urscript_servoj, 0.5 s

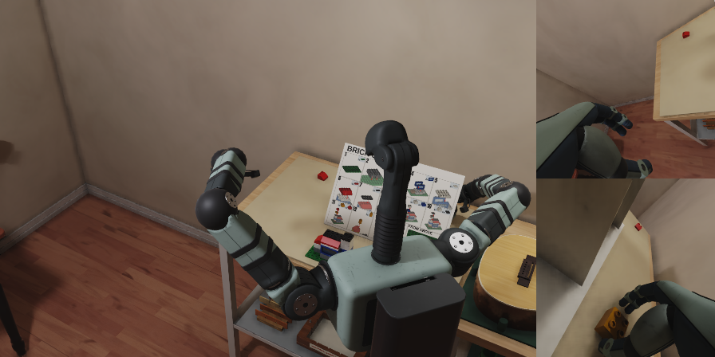R joints 109 68 33 64 12 -33 -94, 525 -523 31, 6 2 -100, 91 42 6, 47, tips 13 10 105, 20 70 106, 5 69 105, -8 34 55. L joints 167 35 24 106 41 -22 -33, 512 271 332, 0 1 -100, -100 8 0, 45, tips 13 -11 104, 20 -68 105, 5 -68 105, -8 -34 55. Torso joints 701. Base. Camera -801 549 1335, 78 -24 -58, -31 -95 -2
servoj([1.9058, 1.1915, 0.5809, 1.1171, 0.2116, -0.5825, -1.6443]) # right
rq_move(107) # right
set_thumb([0.013, 0.010, 0.105]) # right
set_index([0.020, 0.070, 0.106]) # right
set_middle([0.005, 0.069, 0.105]) # right
set_ring([-0.008, 0.034, 0.055]) # right
servoj([2.9199, 0.6127, 0.4108, 1.8502, 0.7190, -0.3845, -0.5694]) # left
rq_move(113) # left
set_thumb([0.013, -0.011, 0.104]) # left
set_index([0.020, -0.068, 0.105]) # left
set_middle([0.005, -0.068, 0.105]) # left
set_ring([-0.008, -0.034, 0.055]) # left
set_torso([0.701])
set_base([0.000, 0.000, 0.0000])

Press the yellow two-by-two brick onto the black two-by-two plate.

servoj([1.9014, 1.1906, 0.5828, 1.1151, 0.2075, -0.5828, -1.6421]) # right
rq_move(134) # right
set_thumb([0.013, 0.015, 0.105]) # right
set_index([0.020, 0.066, 0.106]) # right
set_middle([0.005, 0.064, 0.105]) # right
set_ring([-0.008, 0.034, 0.056]) # right
rq_move(112) # left
set_thumb([0.013, -0.010, 0.104]) # left
set_base([0.000, 0.000, -0.0002])
